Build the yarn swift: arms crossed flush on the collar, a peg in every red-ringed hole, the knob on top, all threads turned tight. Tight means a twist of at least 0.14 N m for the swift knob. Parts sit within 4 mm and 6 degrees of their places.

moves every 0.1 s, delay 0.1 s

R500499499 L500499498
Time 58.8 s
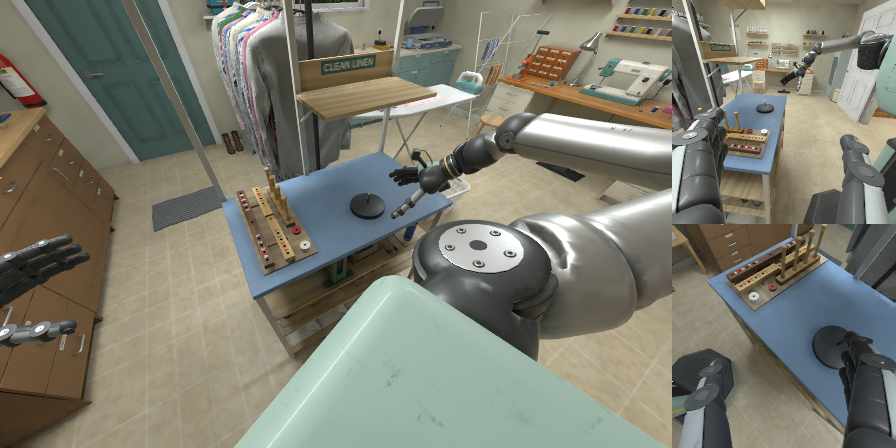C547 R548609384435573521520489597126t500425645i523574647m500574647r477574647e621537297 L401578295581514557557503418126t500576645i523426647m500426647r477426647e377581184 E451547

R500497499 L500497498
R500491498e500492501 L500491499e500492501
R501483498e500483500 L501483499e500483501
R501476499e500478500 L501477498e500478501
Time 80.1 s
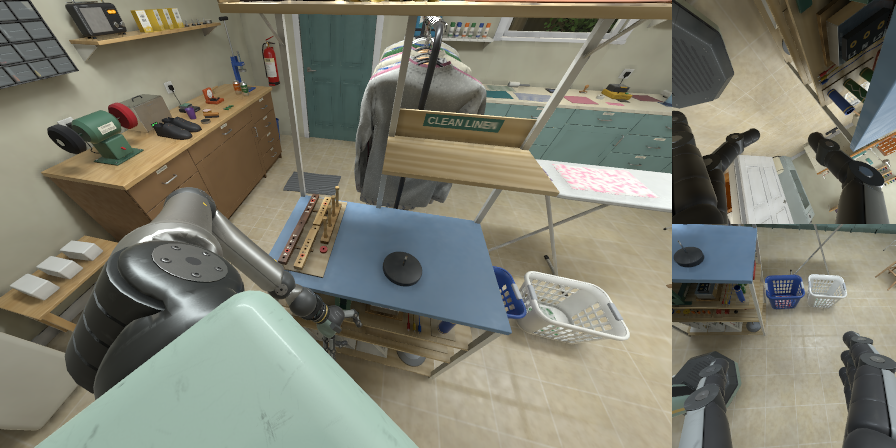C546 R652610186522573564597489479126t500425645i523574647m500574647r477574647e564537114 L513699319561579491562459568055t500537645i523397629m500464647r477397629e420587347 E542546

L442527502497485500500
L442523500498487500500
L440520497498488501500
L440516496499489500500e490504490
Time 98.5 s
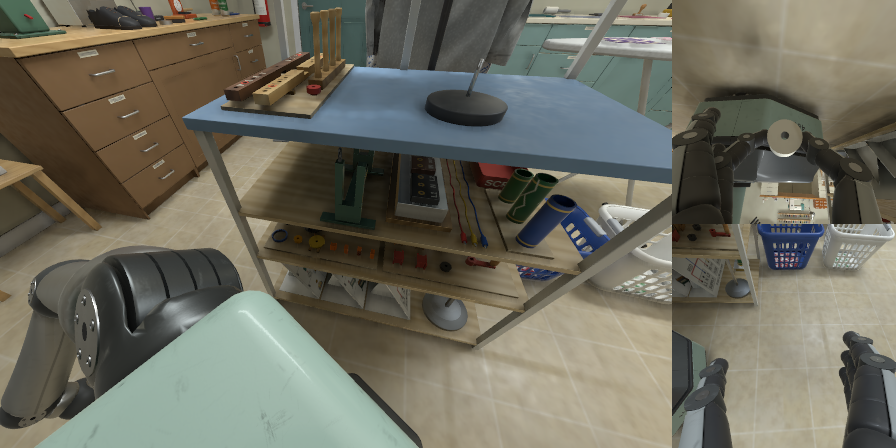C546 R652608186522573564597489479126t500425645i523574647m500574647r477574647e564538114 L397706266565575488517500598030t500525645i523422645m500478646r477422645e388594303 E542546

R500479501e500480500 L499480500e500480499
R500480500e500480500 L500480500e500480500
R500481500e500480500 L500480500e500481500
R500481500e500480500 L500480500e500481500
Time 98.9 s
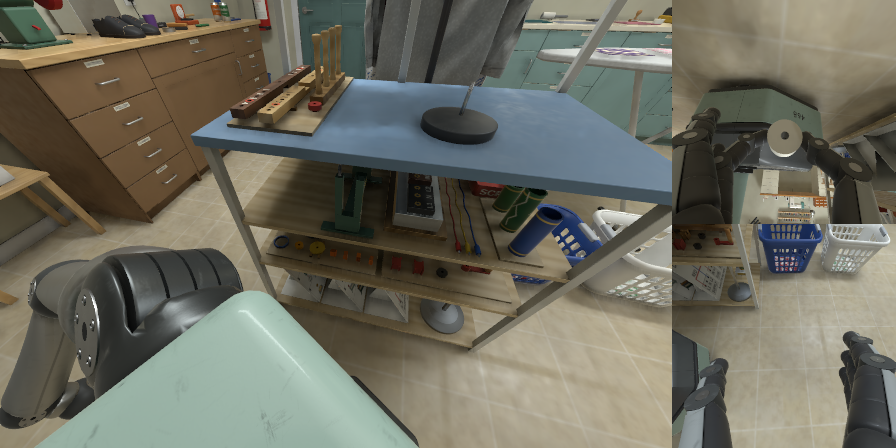C546 R652608186522573564597489479126t500425645i523574647m500574647r477574647e564538114 L397706265565575488517501598030t500525645i523422645m500478646r477422645e388594303 E542546

R500481500e500481500 L500481501e500481500
R501480501e500481500 L500481500e500480500
R501482501e501482500 L500482500e500482499
R500481500e500481500 L501480500e500481500
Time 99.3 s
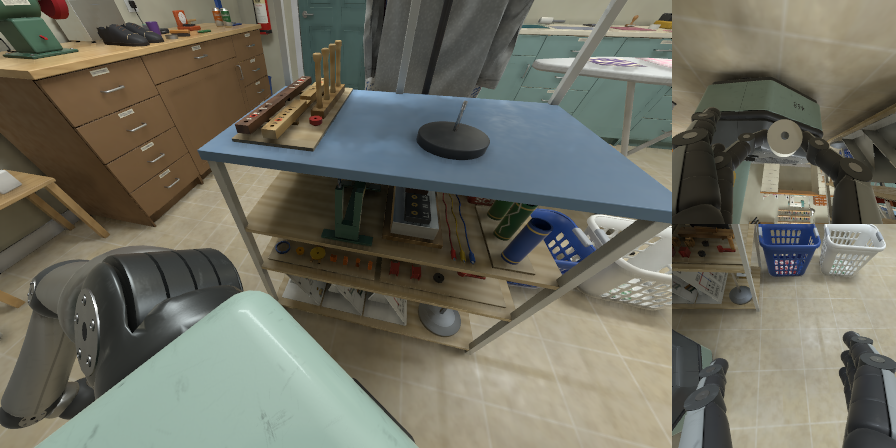C546 R652608186522573564597489479126t500425645i523574647m500574647r477574647e564538114 L397706265565575488517501598030t500525645i523422645m500478646r477422645e388593303 E542546

R500480500e500480500 L501479500e500480501
R500480501e500480500 L500480500e500480500
R500481501e500481500 L500480501e500481499
R501481500e501480500 L500480501e500481499
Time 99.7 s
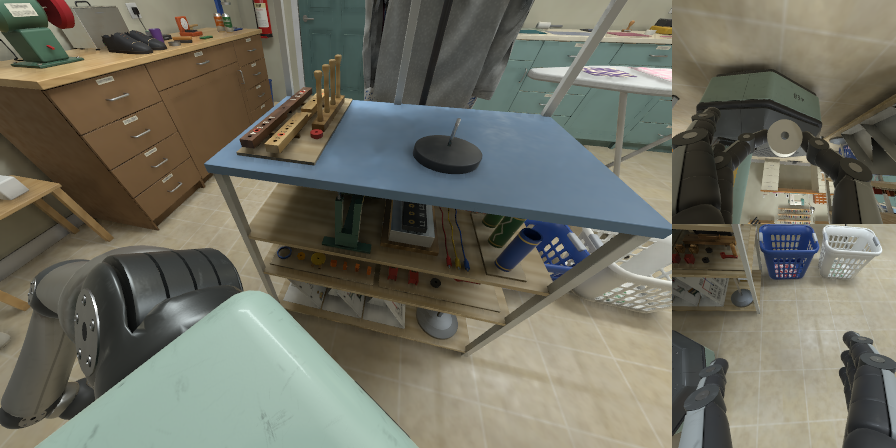C546 R652608186522573564597489479126t500425645i523574647m500574647r477574647e564538114 L397706265565575488517501598030t500525645i523422645m500478646r477422645e388594303 E542546

R501479500e500479500 L500479500e500480500
R500479501e500479500 L500479500e500480500
R500479501e500480500 L500479500e500479500
R500479500e500480500 L500479500e500479500
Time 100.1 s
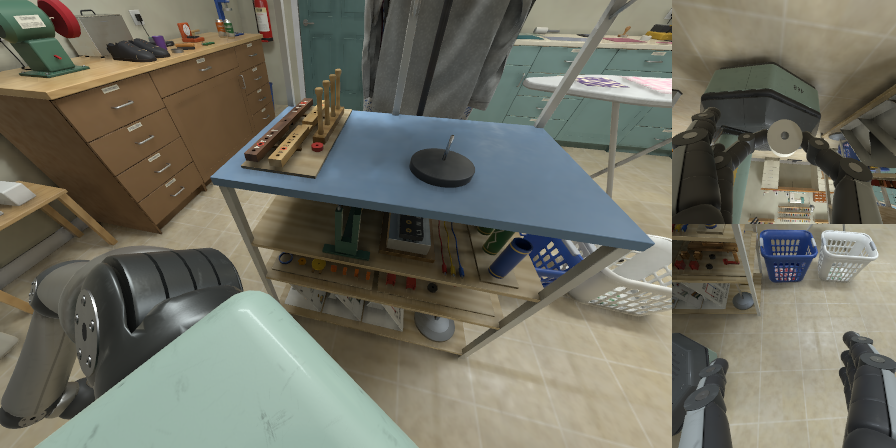C546 R652608186522573564597489479126t500425645i523574647m500574647r477574647e564538114 L397706266565575488517500598030t500525645i523422645m500478646r477422645e388594303 E542546

R501480500e500480500 L500480500e500480499
R501480500e500479500 L500480500e500480499
R500480501e500480500 L500480500e500480500
R500480501e500480500 L500480501e500480500
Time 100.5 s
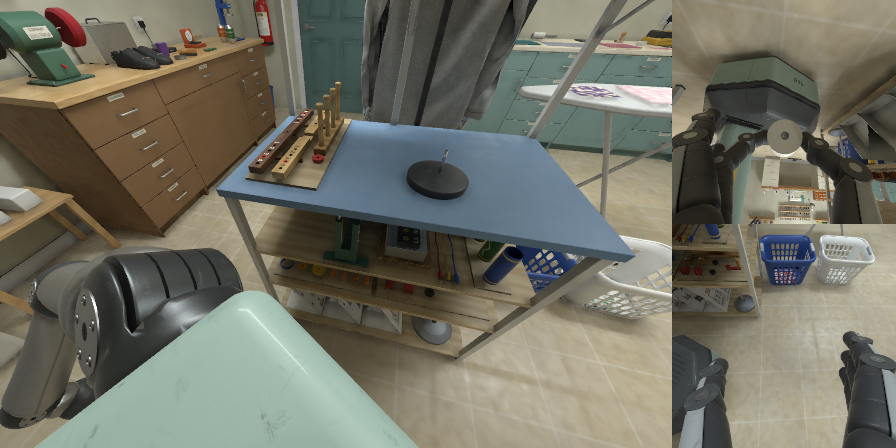C546 R652608186522573564597489479126t500425645i523574647m500574647r477574647e564538114 L397706265565575488517501598030t500525645i523422645m500478646r477422645e388594303 E542546

R500479501e500480500 L501479501e500479501
R500480500e500480500 L501480500e500480500
R500481500e500480500 L500480500e500480499
R501480500e500480500 L500479500e500480499
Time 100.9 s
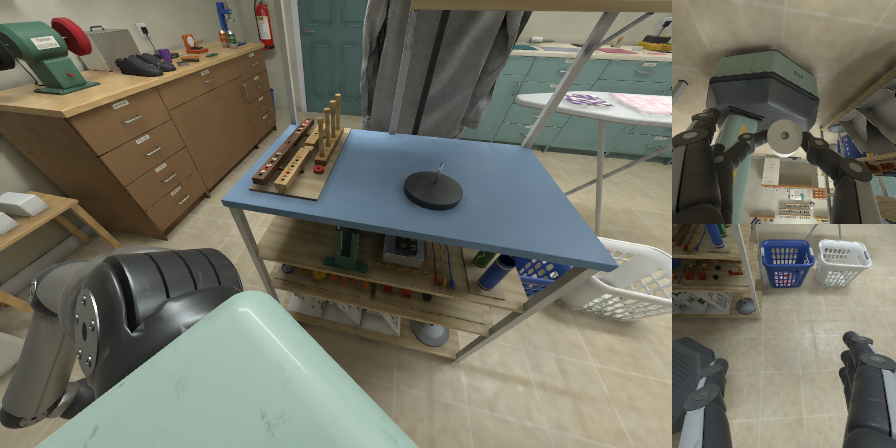C546 R652608186522573564597489479126t500425645i523574647m500574647r477574647e564538114 L397706266565575488517501598030t500525645i523422645m500478646r477422645e388594303 E542546

R501478501e500479500 L500478500e500479501
R500480501e500480500 L500480501e500480500
R500481501e500480500 L500480501e500480499
R500482500e501480500 L500482500e500481498
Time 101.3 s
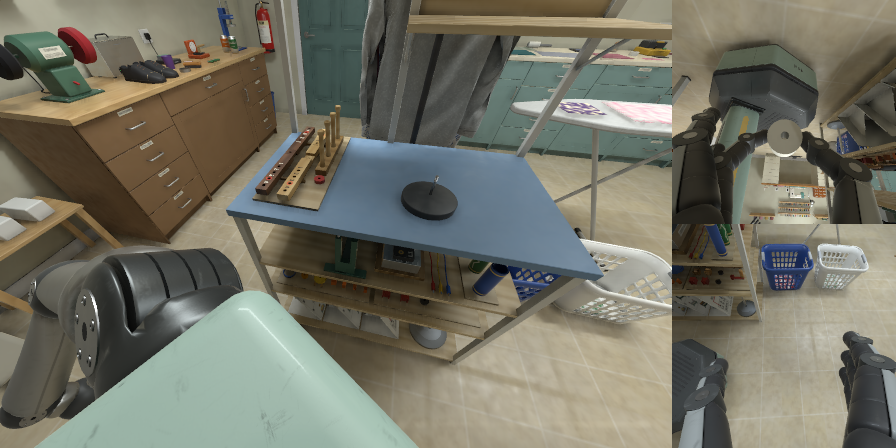C546 R652608186522573564597489479126t500425645i523574647m500574647r477574647e564538114 L397706266565575488517500598030t500525645i523422645m500478646r477422645e388594303 E542546

R501484500e501481500 L501484500e501484497
R501488501e501485500 L501487500e501487497
R500491501e501489500 L500490501e500490499
R500494501e500494500 L500494500e500494500
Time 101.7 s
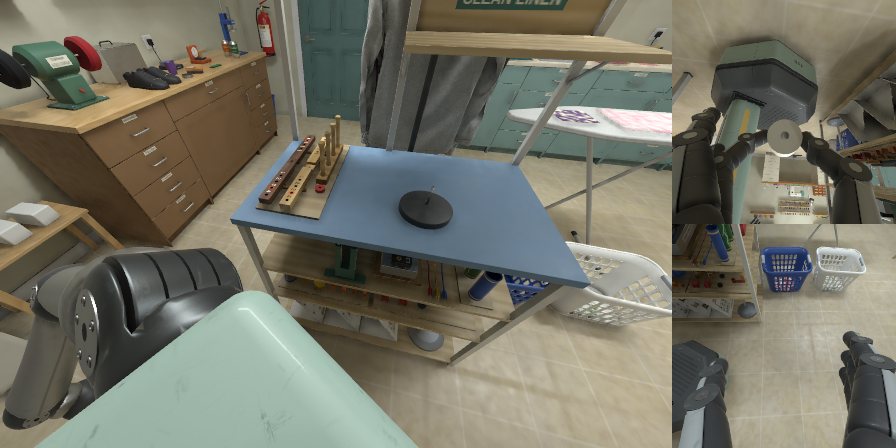C546 R652610186522573564597489479126t500425645i523574647m500574647r477574647e565538114 L397708266565575488517500598030t500525645i523422645m500478646r477422645e388595302 E542546

L500497500
hold
R500499500
hold
hold
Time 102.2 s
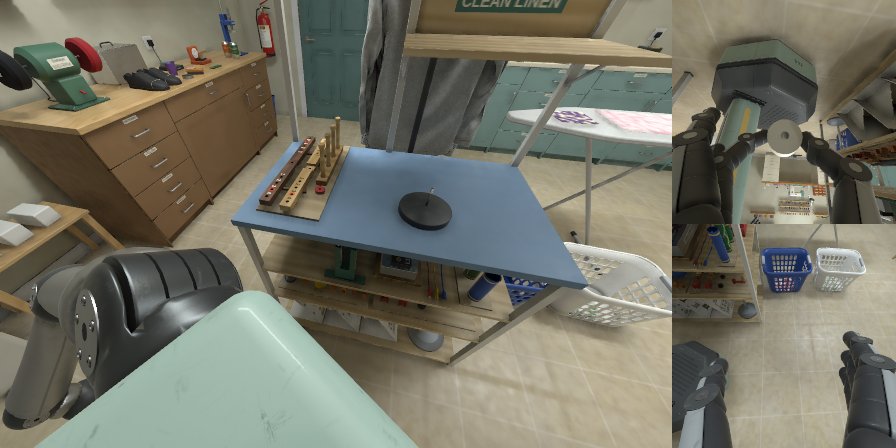C546 R652610186522573564597489479126t500425645i523574647m500574647r477574647e565537114 L397708265565575488517501598030t500525645i523422645m500478646r477422645e388594302 E542546

hold
R501498501 L500497501
R501494501e500495500 L500494501e500494501
R500490501e500490500 L500490500e500490499
R500487500e500486500 L500486500e500486499
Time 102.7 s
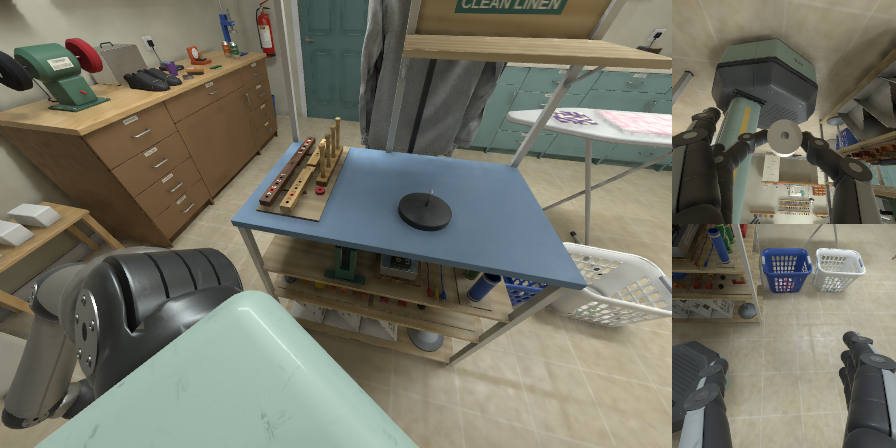C546 R652609186522573565597489479126t500425645i523574647m500574647r477574647e565538114 L397707266565575488517501598030t500525645i523422645m500478646r477422645e388594302 E542546

R500484500e500483500 L500483501e500483500
R500480500e500480500 L500480501e500480501
R500476501e499478500 L500476500e500477502
R501475501e499478500 L500474500e500476503
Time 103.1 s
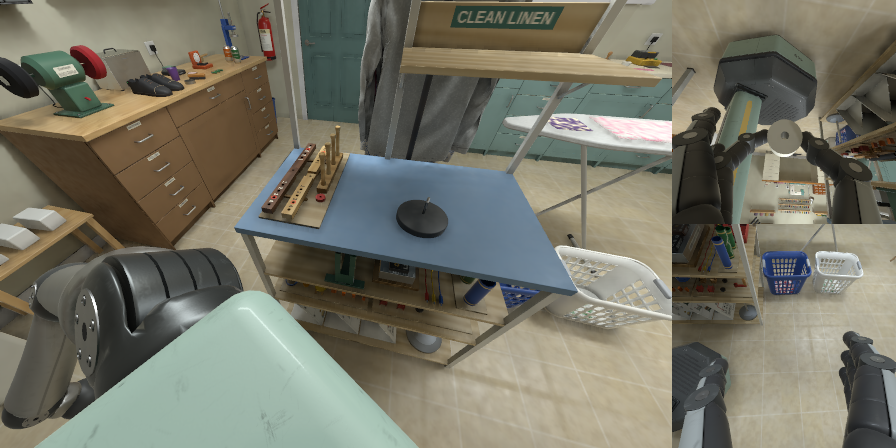C546 R652609186522573564597489479126t500425645i523574647m500574647r477574647e565538114 L397707266565575488517501598030t500525645i523422645m500478646r477422645e388595302 E542546

R501476501e500478500 L500476501e500477502
R501478501e500479500 L501478500e500479501
R500480501e500480500 L501480500e500481499
R500479500e500480500 L500479500e500479500
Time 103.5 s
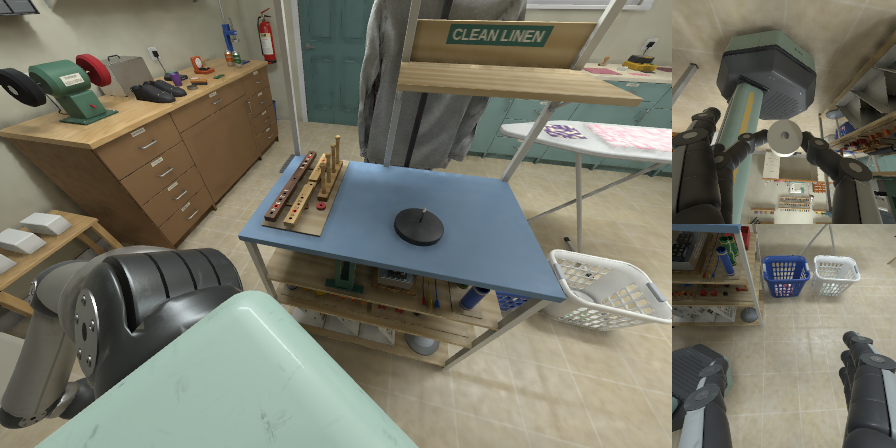C546 R652608186522573564597489479126t500425645i523574647m500574647r477574647e564538114 L397706266565575488517501598030t500525645i523422645m500478646r477422645e388594303 E542546

R501480500e500480500 L500480500e500480500
R501481500e500481500 L500481500e500481500
R500482501e500482500 L501482501e500482499
R500479501e500480500 L500479500e500480500
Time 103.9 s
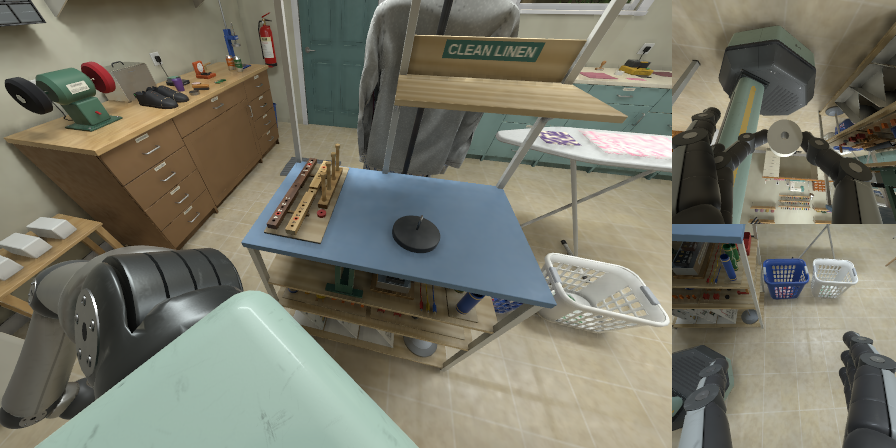C546 R652608186522573564597489479126t500425645i523574647m500574647r477574647e564538114 L397706266565575488517501598030t500525645i523422645m500478646r477422645e388594303 E542546

R500480501e500480500 L500479500e500480500
R501481501e500480500 L500480501e500480500
R501481501e500481500 L501481501e500481500
R501481500e500481500 L501480500e500481500
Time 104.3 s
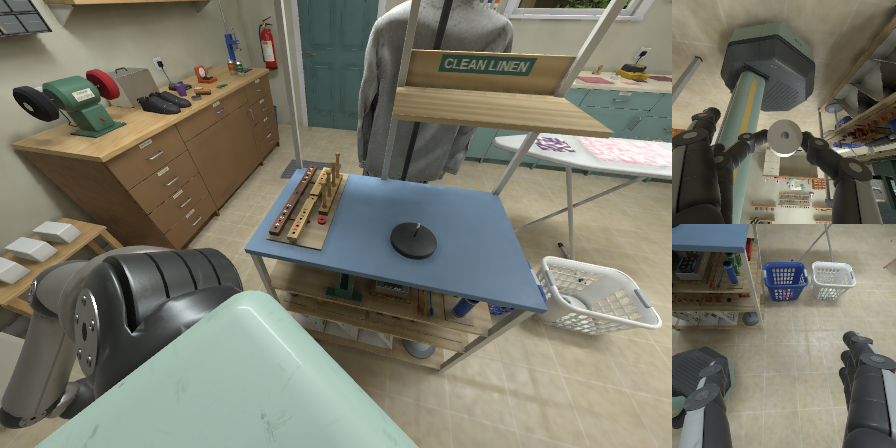C546 R652608186522573564597489479126t500425645i523574647m500574647r477574647e564538114 L397706266565575488517501598030t500525645i523422645m500478646r477422645e388594303 E542546

R500479500e500480500 L500479500e500480500
R500479501e500479500 L500479500e500480499
R500479501e500479500 L500479500e500479500
R500480501e500480500 L501480501e500480500
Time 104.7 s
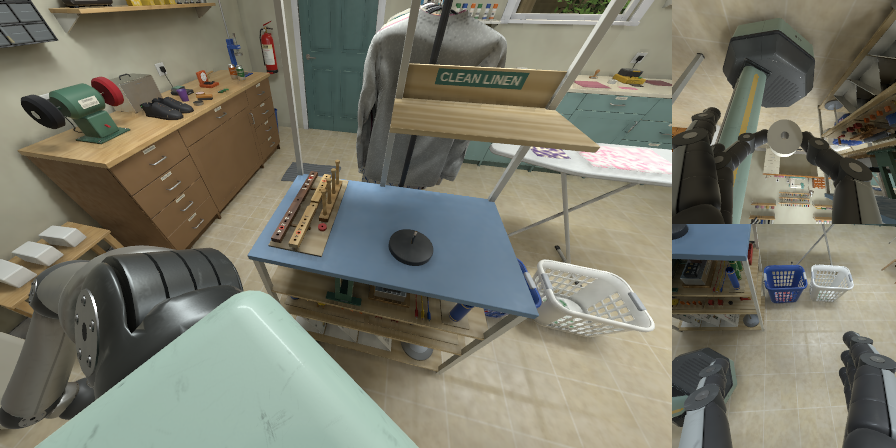C546 R652608186522573564597489479126t500425645i523574647m500574647r477574647e564538114 L397706266565575488517500598030t500525645i523422645m500478646r477422645e388594303 E542546

R501479501e500480500 L500479501e500479500
R501479501e500479500 L500479501e500479500
R501479500e500479500 L500479500e500479500
R500480500e500480500 L500479500e500479500
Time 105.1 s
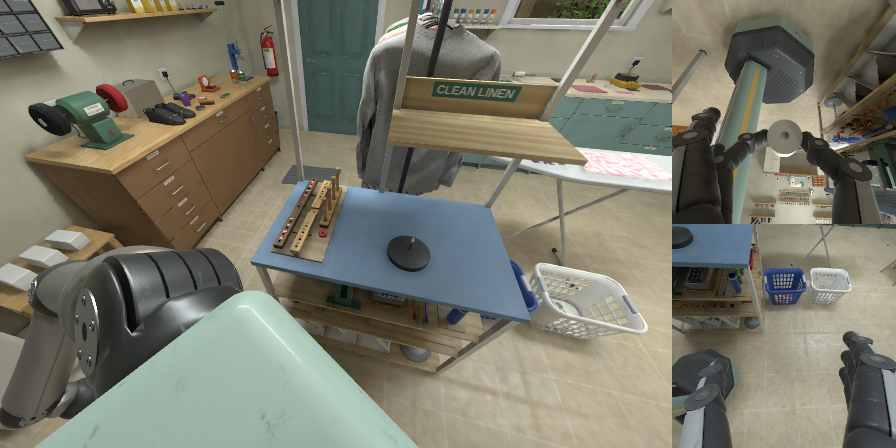C546 R652608186522573564597489479126t500425645i523574647m500574647r477574647e564538114 L397706266565575488517501598030t500525645i523422645m500478646r477422645e388594303 E542546

R500480501e500480500 L500480500e500480500
R500481501e500481500 L501481501e500481500
R501481501e500481500 L501480501e500481500
R501481501e500480500 L500480501e500481499
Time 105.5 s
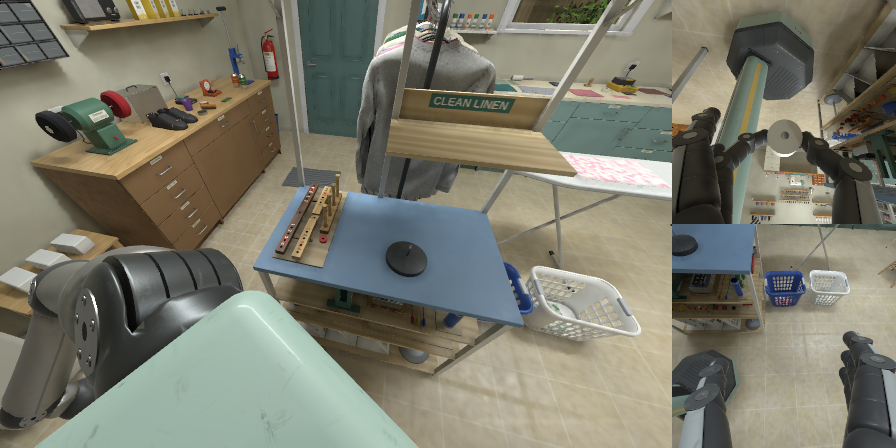C546 R652608186522573564597489479126t500425645i523574647m500574647r477574647e564538114 L397706266565575488517501598030t500525645i523422645m500478646r477422645e388594303 E542546

R501480501e500480500 L500480501e500480500
R500480500e500480500 L501480500e500480500
R500481500e500480500 L500480500e500481499
R500483501e501481500 L500483500e501483497
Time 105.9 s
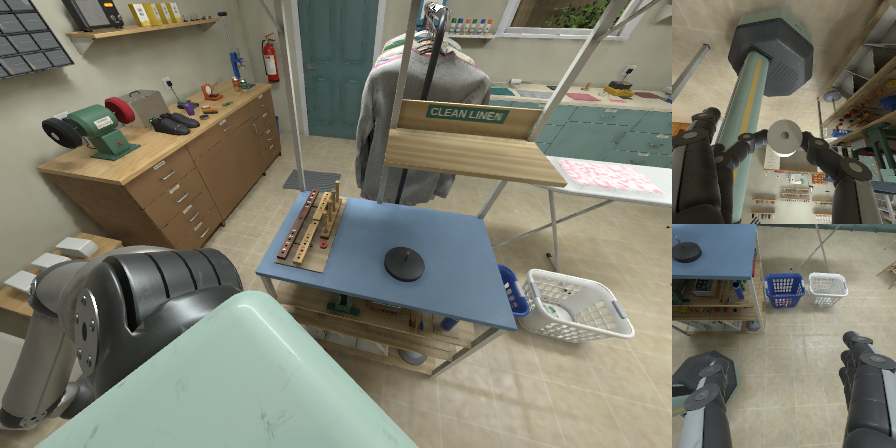C546 R652608186522573564597489479126t500425645i523574647m500574647r477574647e564538114 L397706265565575488517501598030t500525645i523422645m500478646r477422645e388594303 E542546

R501487501e502483500 L500487501e501486496
R501491501e501489500 L501491501e500490498
Re500495500 L501495501e500495500
R500498501
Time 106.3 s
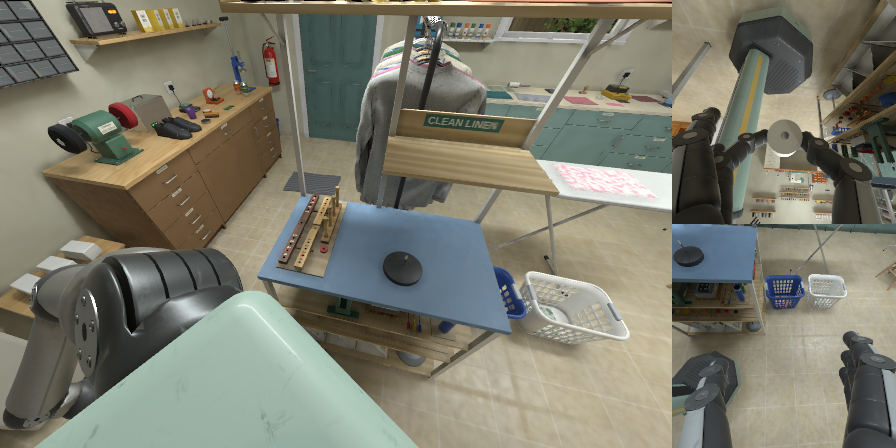C546 R652610186522573564597489479126t500425645i523574647m500574647r477574647e565537115 L397708266565575488517501598030t500525645i523422645m500478646r477422645e388594302 E542546

hold
hold
L504502506502500501500
L510507513505499502500
L517511522508499503500
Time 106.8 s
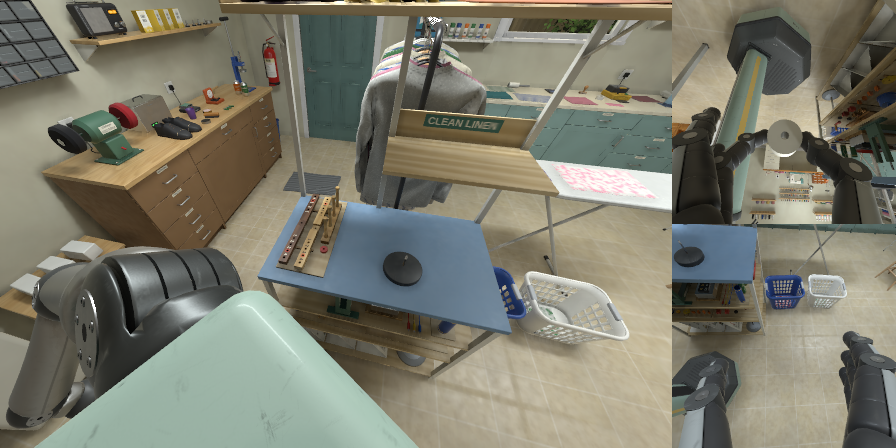C546 R652610186522573565597489479126t500425645i523574647m500574647r477574647e565537115 L399709267564576490517498598030t500525645i523422645m500478646r477422645e388594303 E542546

L523514528509500504500
L530516534511501504500
L535516538512501505500
L541513540512501505500
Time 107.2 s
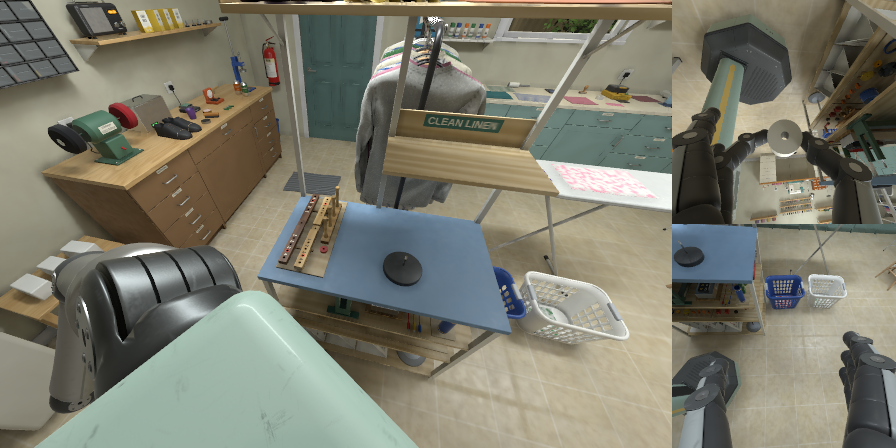C546 R652610186522573564597489479126t500425645i523574647m500574647r477574647e565537114 L410715280560580502518484597030t500525645i523422645m500478646r477422645e390594309 E542546

L546510541512502505500
L549506538511503504500
L551502536509503503500
L551497533508504503500
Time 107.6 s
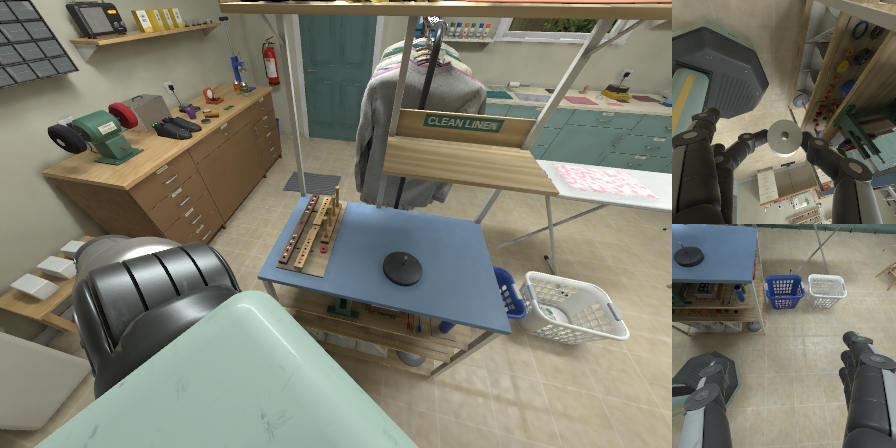C546 R652610186522573564597489479126t500425645i523574647m500574647r477574647e565537114 L430719298555582515523469592030t500525645i523422645m500478646r477422645e394592317 E542546

L552493531508505502500
L553490529507505501500
L554487526506505500500
L555483525507506499500
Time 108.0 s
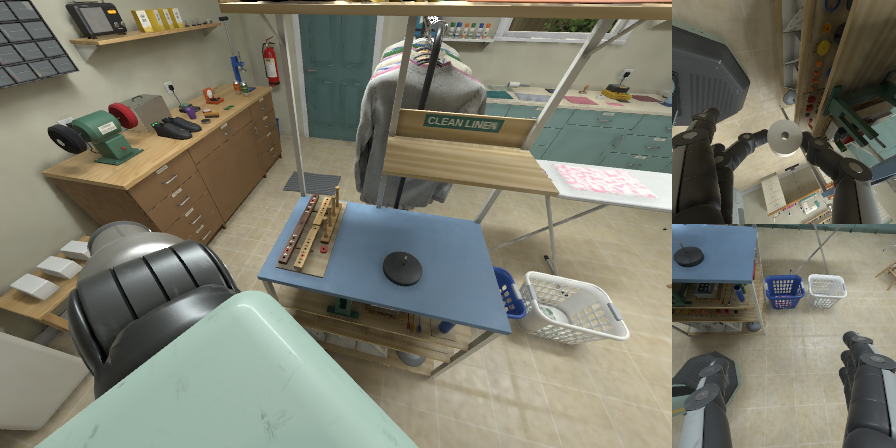C546 R652610186522573564597489479126t500425645i523574647m500574647r477574647e564537114 L454716311554582520530459586030t500525645i523422645m500478646r477422645e397590324 E542546

L555480523506507498500e509496514
L554477520506508497500e510497514
L554475519506508496500
L552474517506508496500
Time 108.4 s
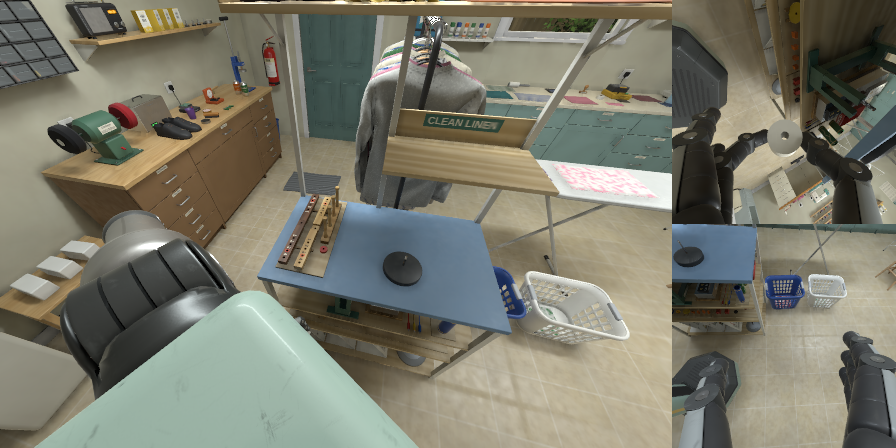C546 R652610186522573564597489479126t500425645i523574647m500574647r477574647e564537114 L478707321559578522538450578030t500525645i523422645m500478646r477422645e401588330 E542546

L552471515506508496500
L551468514506509496500
L551466513507510495500
L550465511508511494500
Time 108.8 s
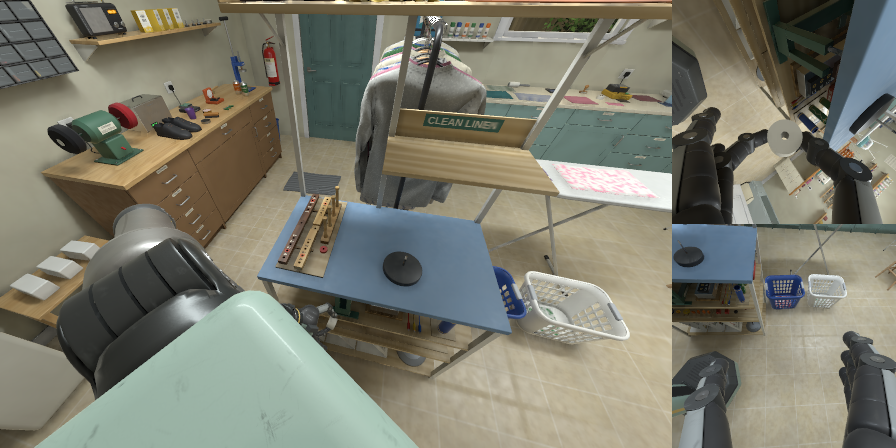C546 R652610186522573564597489479126t500425645i523574647m500574647r477574647e564537114 L501693327566572521544440567030t500525645i523422645m500478646r477422645e404587334 E542546

L548465508508511495500
L548463507508512495500
L548462507509512495500
L546461506510513495500
